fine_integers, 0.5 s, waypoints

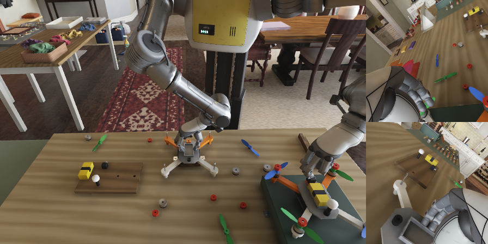R 383 -29 882, 1 -3 -100, 37 -93 3, 36, tips 15 26 134, 25 78 135, 7 78 135, -12 46 60. L 496 396 1039, 1 0 -100, -77 64 0, 31, tips 15 -27 134, 25 -74 135, 7 -74 135, -11 -44 71. Base. Camera 1029 220 1532, -74 -31 -59, -37 93 -3
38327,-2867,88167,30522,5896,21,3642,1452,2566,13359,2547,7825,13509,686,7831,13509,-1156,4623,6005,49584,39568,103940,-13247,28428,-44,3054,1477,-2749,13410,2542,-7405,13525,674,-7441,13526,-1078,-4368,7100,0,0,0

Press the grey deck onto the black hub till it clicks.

38317,-2799,87340,30523,5901,40,2134,1555,4430,12856,2443,6832,13309,686,6987,13261,-1158,4625,5998,49578,39571,103939,-13244,28430,-48,3049,1448,-2682,13402,2538,-7334,13520,671,-7504,13527,-1104,-4354,7038,-1,-1,1
